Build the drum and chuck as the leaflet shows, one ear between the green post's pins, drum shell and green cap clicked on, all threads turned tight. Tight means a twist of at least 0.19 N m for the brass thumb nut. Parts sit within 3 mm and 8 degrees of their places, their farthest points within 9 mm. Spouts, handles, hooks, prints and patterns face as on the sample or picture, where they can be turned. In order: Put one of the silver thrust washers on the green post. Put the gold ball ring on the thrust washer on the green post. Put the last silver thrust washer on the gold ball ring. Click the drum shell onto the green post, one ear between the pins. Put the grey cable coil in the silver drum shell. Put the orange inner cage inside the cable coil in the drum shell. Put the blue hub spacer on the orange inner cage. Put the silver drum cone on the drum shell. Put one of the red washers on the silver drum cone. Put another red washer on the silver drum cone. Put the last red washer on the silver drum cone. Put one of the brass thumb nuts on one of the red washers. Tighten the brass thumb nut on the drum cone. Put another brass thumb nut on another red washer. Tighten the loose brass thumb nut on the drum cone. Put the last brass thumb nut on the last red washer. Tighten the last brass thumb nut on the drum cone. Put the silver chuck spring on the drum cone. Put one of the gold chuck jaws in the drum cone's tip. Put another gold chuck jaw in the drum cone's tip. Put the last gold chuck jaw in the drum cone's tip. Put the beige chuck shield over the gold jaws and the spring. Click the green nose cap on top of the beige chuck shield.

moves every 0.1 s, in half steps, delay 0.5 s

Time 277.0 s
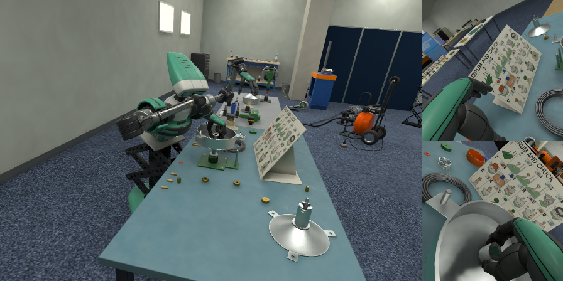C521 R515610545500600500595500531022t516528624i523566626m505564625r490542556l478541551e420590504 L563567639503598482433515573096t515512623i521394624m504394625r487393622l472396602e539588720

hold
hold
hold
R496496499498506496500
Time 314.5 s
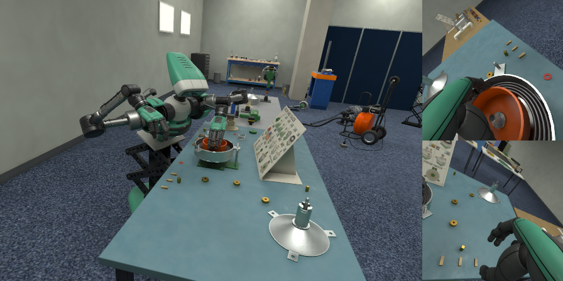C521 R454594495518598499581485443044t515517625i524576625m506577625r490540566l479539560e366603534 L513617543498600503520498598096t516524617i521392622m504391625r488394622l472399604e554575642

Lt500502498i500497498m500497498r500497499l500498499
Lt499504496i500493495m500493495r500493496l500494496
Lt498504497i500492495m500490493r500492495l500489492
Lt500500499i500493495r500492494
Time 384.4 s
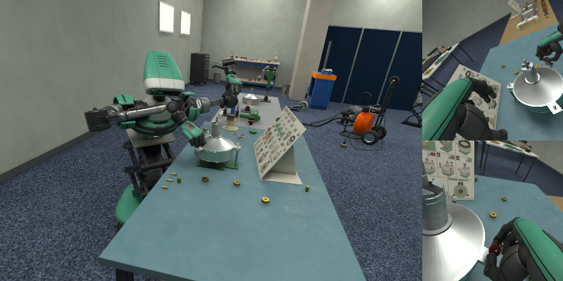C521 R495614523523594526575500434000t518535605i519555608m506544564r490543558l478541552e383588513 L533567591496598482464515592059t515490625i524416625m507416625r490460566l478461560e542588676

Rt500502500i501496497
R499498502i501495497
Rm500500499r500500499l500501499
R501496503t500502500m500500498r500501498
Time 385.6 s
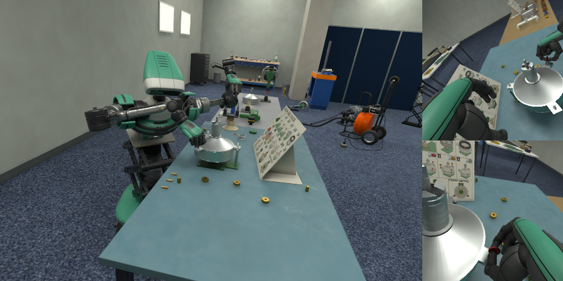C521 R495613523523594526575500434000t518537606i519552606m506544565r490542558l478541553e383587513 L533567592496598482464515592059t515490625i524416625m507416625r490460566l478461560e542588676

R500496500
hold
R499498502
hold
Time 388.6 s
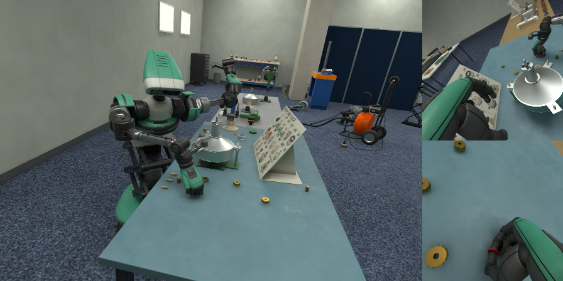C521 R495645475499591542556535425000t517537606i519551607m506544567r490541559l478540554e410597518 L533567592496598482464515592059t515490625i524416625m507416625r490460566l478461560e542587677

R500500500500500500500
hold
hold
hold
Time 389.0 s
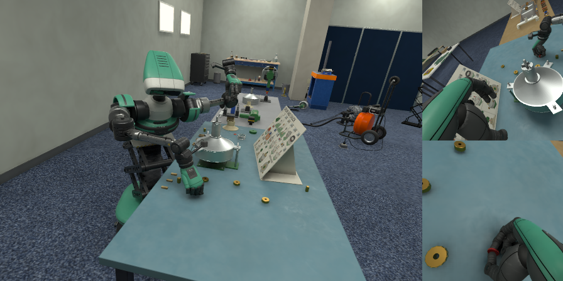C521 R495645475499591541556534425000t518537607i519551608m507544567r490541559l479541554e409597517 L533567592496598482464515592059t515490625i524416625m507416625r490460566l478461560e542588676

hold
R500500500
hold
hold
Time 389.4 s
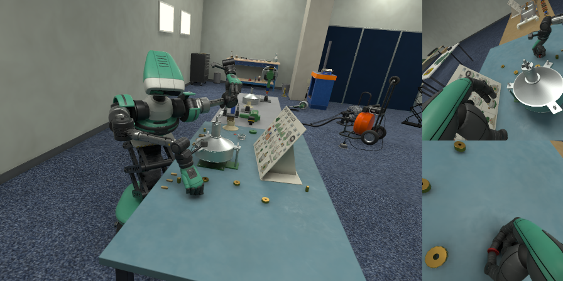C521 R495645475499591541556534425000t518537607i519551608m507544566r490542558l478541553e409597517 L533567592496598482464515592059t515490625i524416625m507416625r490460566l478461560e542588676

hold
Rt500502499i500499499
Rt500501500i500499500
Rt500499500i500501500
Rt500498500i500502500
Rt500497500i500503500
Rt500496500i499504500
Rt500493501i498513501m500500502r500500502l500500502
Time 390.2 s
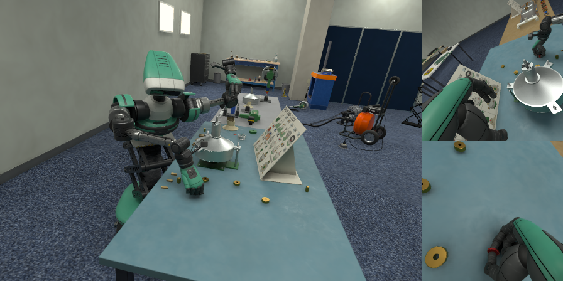C521 R495645475499591541556534425000t518537607i519551608m507544566r490542558l478541553e409597517 L533567592496598482464515592059t515490625i524416625m507416625r490460566l478461560e542587676

Rt499489500i497520500r500498503l501498503
Rt499487500i497526499m500498504r500499503l501498503
Rt499490501i497523499m500500506l501499503
Rt500496499i498517499m500500506r500500502l500500502
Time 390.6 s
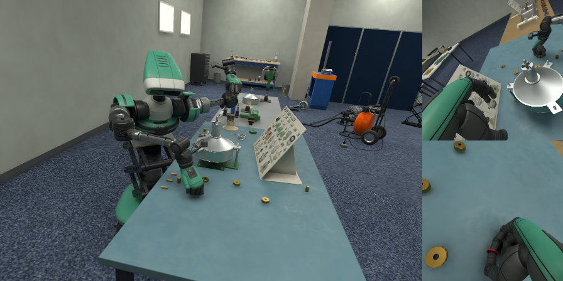C521 R495645475499591541556534425000t518535607i519552607m507544566r490542558l478541553e409597517 L533567592496598482464515592059t515490625i524416625m507416625r490460566l478461560e542587676

Rt500499499i498511500r500500502l500500502
Ri499506501r500500502l500500502
Ri499503503r500500502
Ri499501503r500500502l500500502
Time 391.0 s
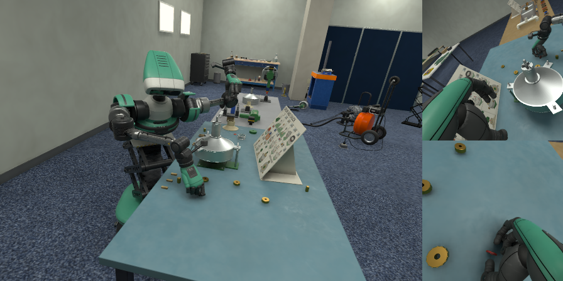C521 R495644475500591541557534425020t517522607i517572606m507543569r490541561l479539556e409597517 L533567592496598482464515592059t515490625i524416625m507416625r490460566l478461560e542587677

Ri499499504
Ri500498504r500499501
Ri500497504r500499501
Ri500497503
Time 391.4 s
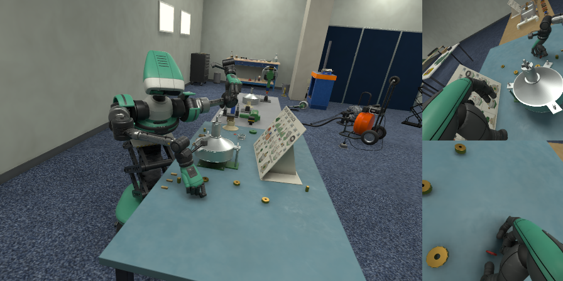C521 R495644475500591540557533425028t517520606i516581605m507543574r490541564l479539559e409597517 L533567592496598482464515592059t515490625i524416625m507416625r490460566l478461560e542588677

Ri500497502
hold
Ri500498501
hold
Ri499499501
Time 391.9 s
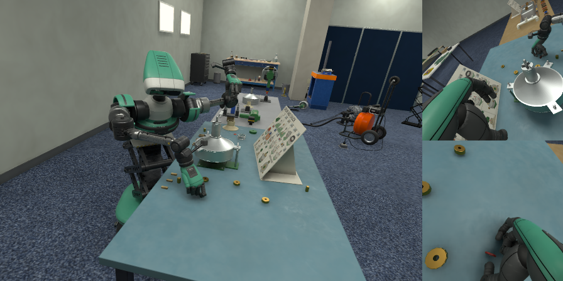C521 R496643474500592540557533425026t517520606i516578607m507543574r490540566l478539560e409597517 L533567592496598482464515592059t515490625i524416625m507416625r490460566l478461560e542588677

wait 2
R500504500493504493500
R501498496483508482500i500499501
R502494494480508477500
R499496497477508477500i500500499
R498498499478508478500
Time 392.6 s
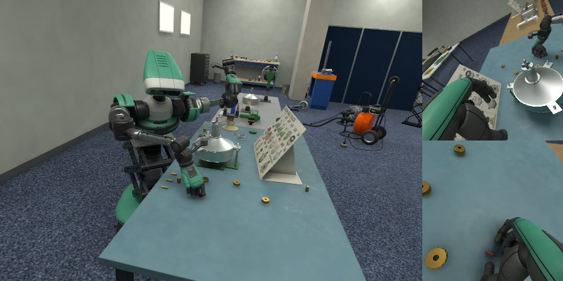C521 R496644474500592540557533425024t517520606i516574608m507543574r490540566l478539560e409597517 L533567592496598482464515592059t515490625i524416625m507416625r490460566l478461560e542588676

R498500499481508478500
R503500495488506485500
R507500493496502495500
R510500492
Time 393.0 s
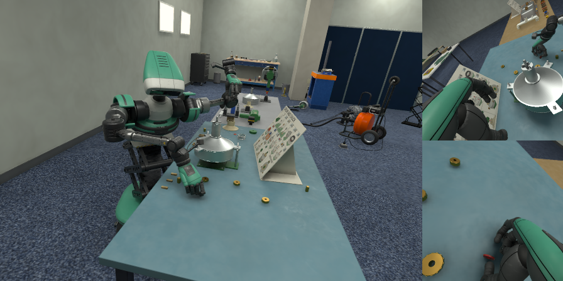C521 R496643473514595528556516419023t517520606i516573609m507543574r490540566l478539560e400598514 L533567591496598482464515592059t515490625i524416625m507416625r490460566l478461560e542588676

R510502492
R508500491
R506498492
R503492495
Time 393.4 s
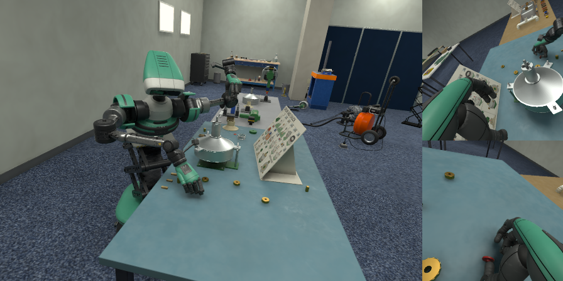C521 R497644472527595516553500415023t517520606i516573608m507543574r490540566l478539560e390600513 L533567592496598482464515592059t515490625i524416625m507416625r490460566l478461560e542588676

R499486502t500502500i500497499e498488499
R484478516t500504500i500495499e478482497
R472476527
R479482520t500501500i500499500
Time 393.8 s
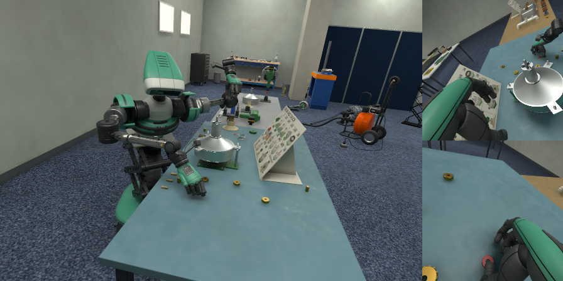C521 R499644470526595516553500415023t517520606i516573608m507543574r490540566l478539560e393600513 L533567592496598482464515592059t515490625i524416625m507416625r490460566l478461560e542587676

Rt501506499i501494498m500500498r500500498l501500498
R500500500t500502500i500500501m500500501r499500500l501500500
Rt500503499i500496499m500500499r500500499l500500499
Rt500499501i500503501m500500501r500500501l500500501
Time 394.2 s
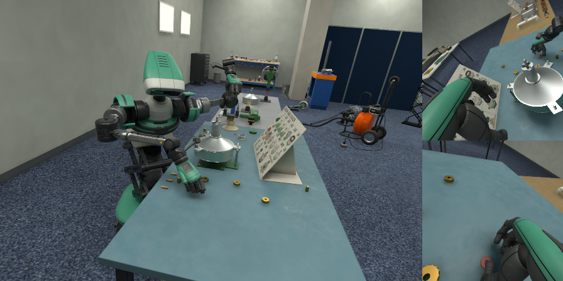C521 R497641472526595516553500415019t517522606i517570607m507543574r490540566l478539560e392598513 L533567591496598482464515592059t515490625i524416625m507416625r490460566l478461560e542588676

R499498502
hold
R504508501t500499500
R508518503
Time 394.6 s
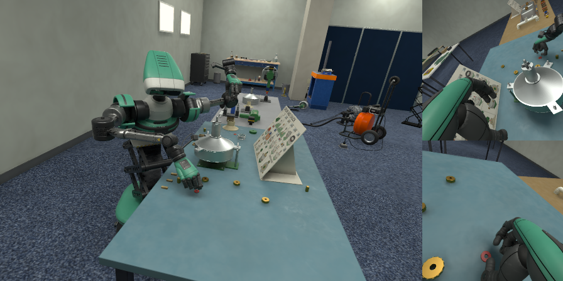C521 R496639473526595516553500415013t517526606i518566607m507543573r490540565l479539559e389597513 L533567591496598482464515592059t515490625i524416625m507416625r490460566l478461560e542587677

R508530503
R504536501
R502530501
R500518500
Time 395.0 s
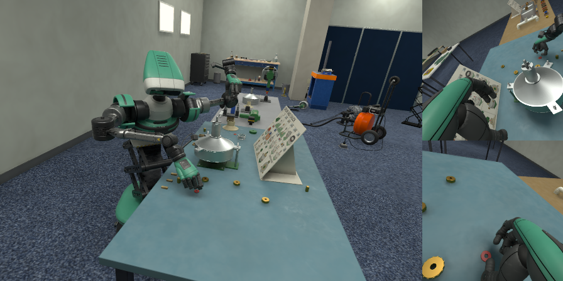C521 R495639473526595516553500415015t517526606i518569607m507543574r490540566l479539560e388597513 L533567592496598482464515592059t515490625i524416625m507416625r490460566l478461560e542587677

R500510500
hold
hold
Ri499500500
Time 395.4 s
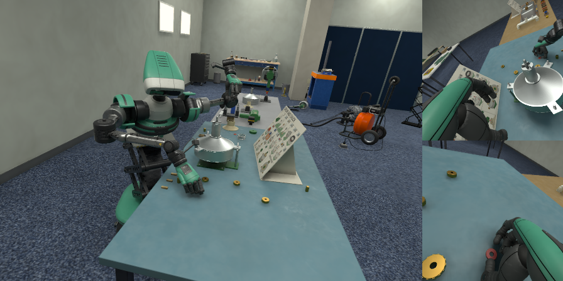C521 R497646474526595516553500415016t517525606i518569608m507543574r490540566l479539560e390600513 L533567591496598482464515592059t515490625i524416625m507416625r490460566l478461560e542587677

R500506500t499500501
hold
R500504500t500502501i500498500
Rt500504501i500495500
hold
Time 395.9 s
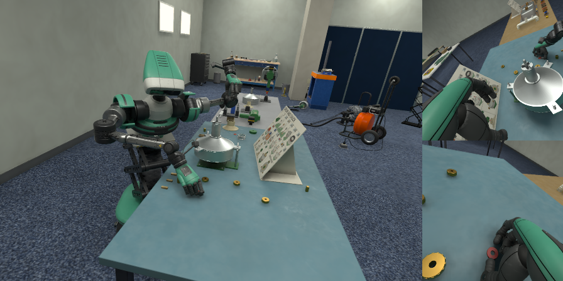C521 R497647474527595516553500415016t517525606i518569607m507543574r490540566l479539560e390601513 L533567592496598482464515592059t515490625i524416625m507416625r490460566l478461560e542587677

Rt500504500i500495500
Ri501495500
Ri501495500
Rt500502500i501495500
Rt499500500i500499499l500500499
Rt500502499i500497498m500500497r500500497l501500497
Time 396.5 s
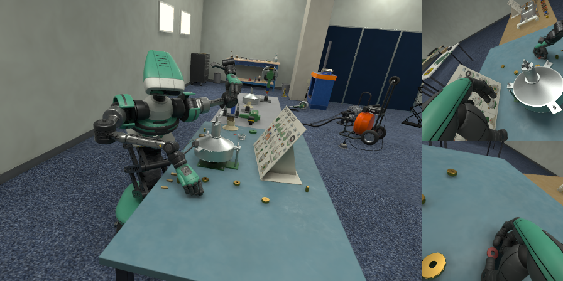C521 R497647474526595516553500415011t518528606i518564608m507543574r490540566l479539560e390601513 L533567592496598482464515592059t515490625i524416625m507416625r490460566l478461560e542587677

hold
Rt500504499i501495498m500500497r500500497
Rm500500497r500500497l500500497
hold
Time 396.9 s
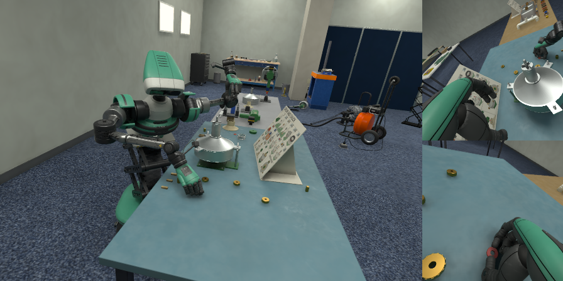C521 R497647474527595516553500415008t518530606i518561608m507543574r490540566l479539560e390601513 L533567592496598482464515592059t515490625i524416625m507416625r490460566l478461560e542587677

Rm500500497r500500497
Rm500500497r500501497l501501498
hold
R500498500m500500497
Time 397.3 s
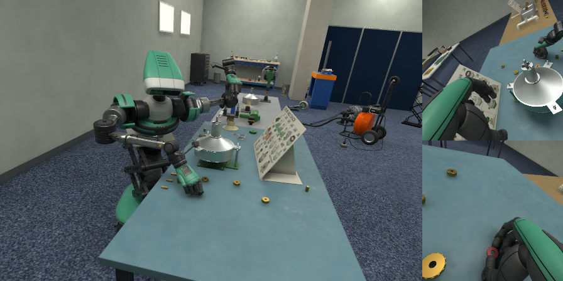C521 R497647474527595516553500415008t518530606i518562608m507543571r490540563l479539557e390601513 L533567592496598482464515592059t515490625i524416625m507416625r490460566l478461560e542587677

R499494502m500501498r500501499l500501499
R499486502t499502498
R497474505t499501499i500496499m500501501
R497454522500496500500m500500502r499500501l500500501e491476499
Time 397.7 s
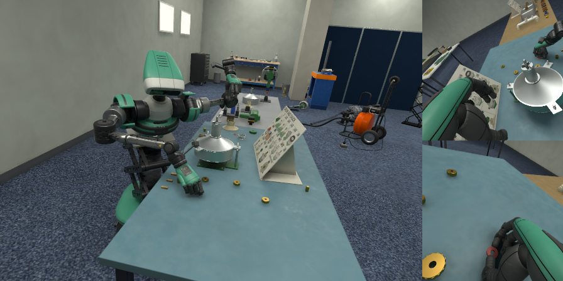C521 R497647474527595516553500415007t518531606i518562608m507543567r490540560l479539554e390601513 L533567592496598482464515592059t515490625i524416625m507416625r490460566l478461560e542587677

R495436543500492500500e484468499
R493428560500490500500m500499502r500500502l500500502e478468500
R493428572500486500500e478472500
R493432579500484500500e480472501
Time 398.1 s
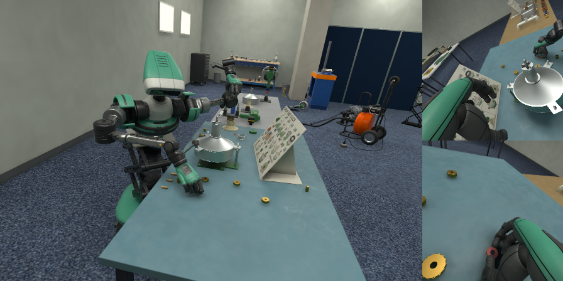C521 R497645474526595516553500415008t518531607i518562608m507544565r490541558l479541553e390600513 L533567591496598482464515592059t515490625i524416625m507416625r490460566l478461560e542587677

R493434582500484500500t500502498i501496498
R492434584502484501500r500500499
R491436585502482501500t500503498i501495497m500501499l500500499
R492438584500482500500m500501498r500501498
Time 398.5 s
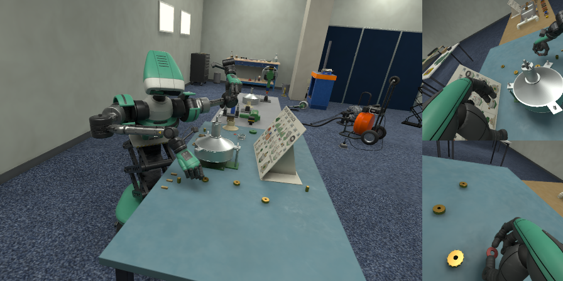C521 R496632484526595517558499418008t518530607i518561609m507544567r490541560l478541554e386594513 L533567592496598482464515592059t515490625i524416625m507416625r490460566l478461560e542587677

R491444581502484501500l500500498e497472505
R493454572502490501500m500500498r499501498
R493468560500494500500
R496492538
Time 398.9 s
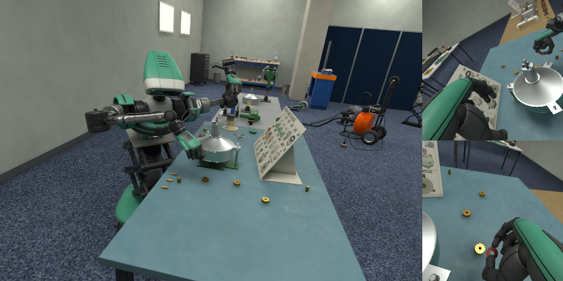C521 R494618502523595520567500426007t518530607i518562609m507544568r490541560l478541555e383589513 L533567592496598482464515592059t515490625i524416625m507416625r490460566l478461560e542588676

R498510518i501495498
hold
R499504502t499501498i500497498m500500501r500500501l501500501
Rm500500502r500499502
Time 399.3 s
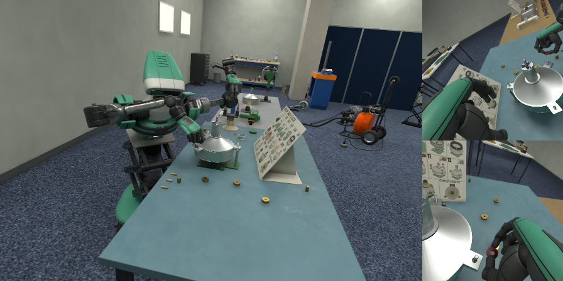C521 R492607518521595522574499432008t518530607i518561608m507544565r490542558l478541553e382583514 L533567592496598482464515592059t515490625i524416625m507416625r490460566l478461560e542588676

Rl501500502
R503500499503498499500i501496499m500500502
R512506501504498498500
R518514502507500497500
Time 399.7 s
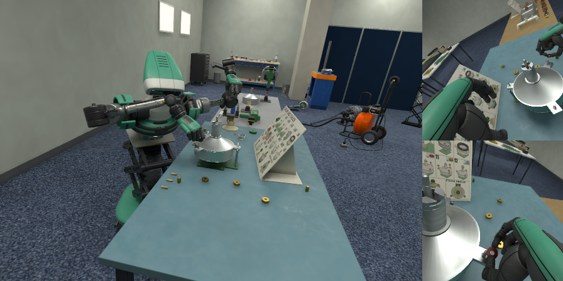C521 R492608522521595522574500433008t518530607i518562608m507544565r490542558l478541553e382583514 L533567591496598482464515592059t515490625i524416625m507416625r490460566l478461560e542588676

R513520502
R506522502
hold
R500504500
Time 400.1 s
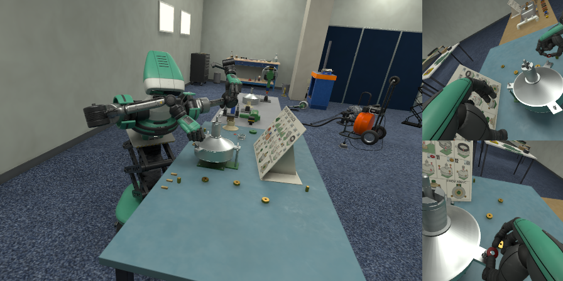C521 R492608522521595524575500433008t518530606i518562608m507544567r490541560l479541554e382583514 L533567592496598482464515592059t515490625i524416625m507416625r490460566l478461560e542588676

hold
hold
R499502502
R499506502499500497500
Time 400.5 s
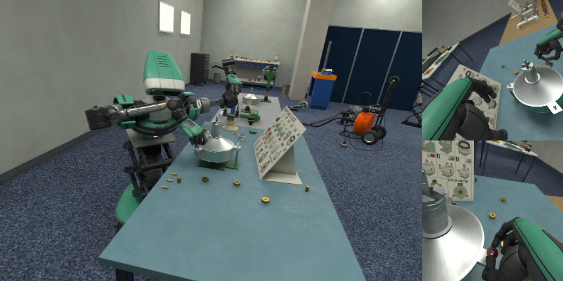C521 R495612522522594526575501433008t518530606i518562609m507544568r490541560l479541554e383585514 L533567591496598482464515592059t515490625i524416625m507416625r490460566l478461560e542588676

R500508500
R500510500
R500508500
R500506500
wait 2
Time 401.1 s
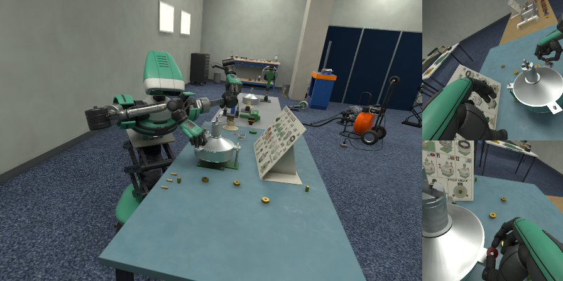C521 R495613523523594526574500433008t518530606i518562609m507544568r490541560l479541554e383586513 L533567592496598482464515592059t515490625i524416625m507416625r490460566l478461560e542588676

hold
R499508502
R499518502t500501500i500497499r500500501
R500520500i500499500r500500501e496504499
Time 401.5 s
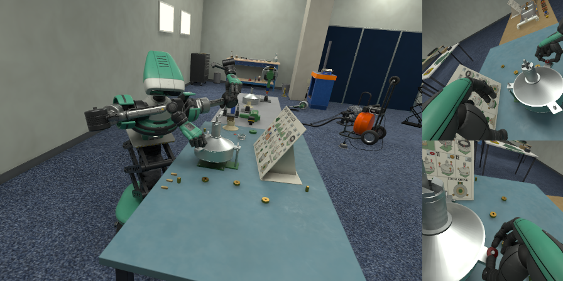C521 R495615522523594526575500433008t518530606i518562609m507544568r490541560l479541554e383587513 L533567592496598482464515592059t515490625i524416625m507416625r490460566l478461560e542588676

R500516500t500499500i500501500r500500499e497500501
R500508500t500498500i500502500r500500499
Rt500497501i500503500
Rt500496500i500504500
Rt499495500i499507500m500500502r500500502l500499501
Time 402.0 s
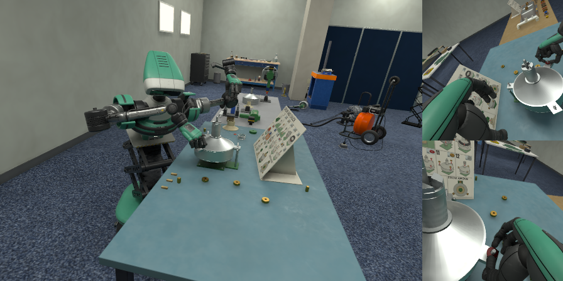C521 R495617523523594526574500433008t518530606i518561609m507544568r490541560l479541554e382588513 L533567592496598482464515592059t515490625i524416625m507416625r490460566l478461560e542588676

Rt499495500i499506499m500499504l500500502
R499500502i499505499m500499505l500500503
Rt500500499i500501499m500500504r500500502l500500502
Rt500502500i500499500r500500502l500500502
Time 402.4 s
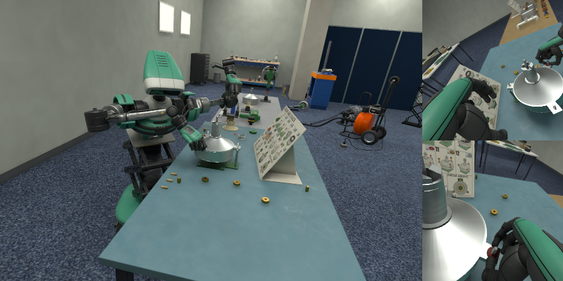C521 R495619523523594526575500433010t518529607i518563609m507544568r490541560l479541555e382588513 L533567592496598482464515592059t515490625i524416625m507416625r490460566l478461560e542587677

Ri500498500m500500502r500500502
Rr500500502
Rt500501500l501499501
hold
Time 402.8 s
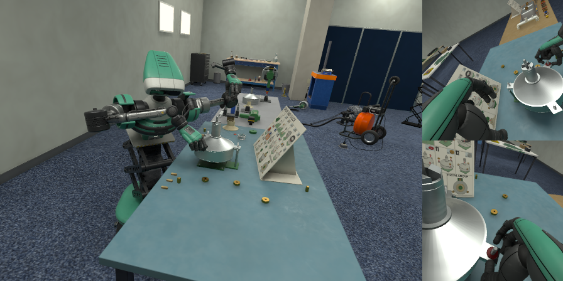C521 R495619522523594526574500433018t517524607i517569608m507544570r490541561l478540556e382588513 L533567592496598482464515592059t515490625i524416625m507416625r490460566l478461560e542587677

Rr500499501
Lt500502500i499497500m499505499
Rr500499501 Lt499509501i496489501m498521489
Lt499517500i494483500m499534472
Lt500519498i494484498m500533458
Li495489497m502517464
Lm501506478
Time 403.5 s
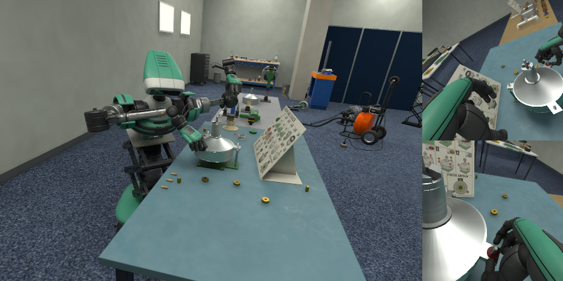C521 R495619523523594526574500433015t517526606i517568607m507543574r490541565l479539559e382588513 L533567592496598482464515592059t515490625i524416625m506417625r490460566l478461560e542587677

hold
Lt500501500m500501496
hold
R500488500 L502500508t500489502i500512502
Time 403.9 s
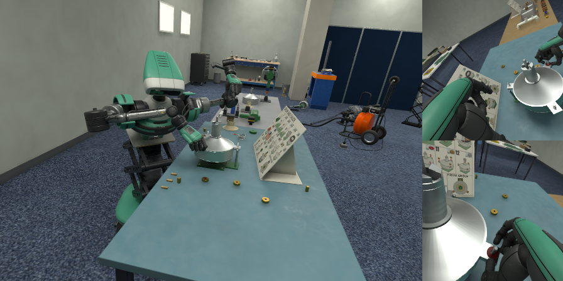C521 R495619523523594526574500433015t517526606i517568607m507543574r490540566l479539559e382588513 L533567592496598482464515592067t515508624i518398625m506454590r490460566l478461560e542587677

R500470500 L507502522t500487501i499517499
R499448502 L514506543500502500500t500489501i500516496
R499434502 L522512568501504503500t500492498i500512488
R491438499 L527514586502506504500t500491493i501512484
